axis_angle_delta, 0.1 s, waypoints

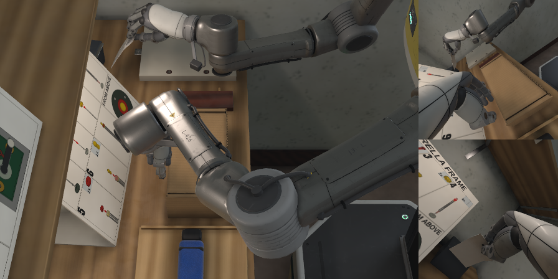R 706 -309 903, 66 -36 -66, 69 -8 72, 0, tips 17 43 134, 24 56 135, 6 55 135, -11 53 130. L 617 71 865, -5 13 -99, 0 99 13, 21, tips 16 -32 134, 25 -69 135, 6 -69 135, -12 -70 131. Base. Camera 500 921 1993, 1 -63 -77, -100 -1 -1

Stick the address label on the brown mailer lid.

right position: -6.8 2.9 0.8; rotation: 0.00 -0.21 0.98 2.2; thumb: -0.3 0.8 -0.3; index: -0.1 -0.4 -0.2; middle: 0.0 -0.3 -0.2; ring: 0.0 -0.1 0.0
left position: 0.0 0.0 0.1; rotation: 0.00 0.06 1.00 1.0; gripper: 2.1; thumb: 0.0 -0.1 0.0; index: 0.0 0.0 0.0; middle: 0.0 0.0 -0.1; ring: 0.0 0.0 0.0
base: 0.0 0.0 0.0
